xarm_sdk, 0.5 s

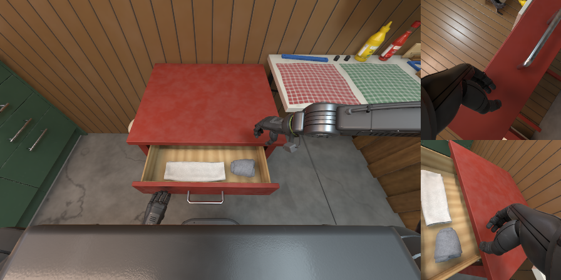R 410 -182 904, 0 0 -100, 77 63 0, 29, tips 13 18 105, 18 60 105, 3 61 106, -10 61 102, -23 62 92. L 245 172 724, 71 -1 -71, -66 36 -66, 22, tips 13 -22 105, 18 -57 106, 3 -57 106, -11 -57 102, -23 -59 92. Base. Head 0 57. Camera 121 0 1346, 54 0 -84, 0 -100 0
right.set_servo_cartesian([410.1, -182.2, 903.9, 179.8, -0.1, 129.3])
right.set_gripper_position(308)
right.move_thumb(12.6, 18.3, 104.6)
right.move_index(17.6, 59.6, 105.2)
right.move_middle(3.0, 60.6, 105.6)
right.move_ring(-10.3, 60.5, 102.4)
right.move_little(-23.0, 61.9, 92.1)
left.set_servo_cartesian([244.9, 172.5, 724.2, -136.8, 14.0, -105.6])
left.set_gripper_position(236)
left.move_thumb(12.6, -22.1, 104.6)
left.move_index(17.5, -57.0, 105.6)
left.move_middle(3.4, -57.2, 105.8)
left.move_ring(-10.6, -56.7, 102.1)
left.move_little(-23.0, -59.3, 91.7)
base.move(0.0, 0.0, 0.0)
head.move(0.1, 57.2)

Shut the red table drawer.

right.set_servo_cartesian([410.0, -182.4, 903.8, 179.8, -0.1, 129.3])
right.set_gripper_position(300)
right.move_thumb(12.6, 18.1, 104.6)
right.move_index(17.7, 59.5, 105.2)
right.move_ring(-10.6, 60.1, 102.3)
right.move_little(-23.0, 61.8, 92.1)
left.set_servo_cartesian([328.5, 169.5, 688.0, -132.9, 11.1, -100.9])
left.set_gripper_position(232)
left.move_thumb(12.7, -22.4, 104.9)
left.move_ring(-10.6, -57.1, 102.1)
left.move_little(-22.9, -58.9, 91.7)
base.move(-0.1, 0.0, 0.0)
head.move(0.2, 57.3)
